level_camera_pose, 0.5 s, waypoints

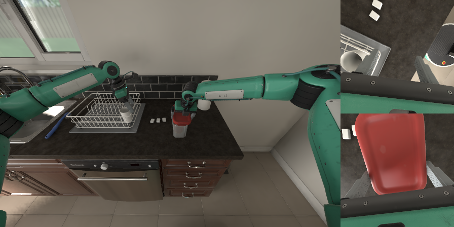R 69 435 522, -11 95 30, 99 10 4, 109. L -214 356 521, 25 97 7, 27 1 -96, 76. Camera 594, 0 62 79, 100 0 0
R517609380489595530599510504109 L446589380525597507527501404076

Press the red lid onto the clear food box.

R517613383489596524599511504096
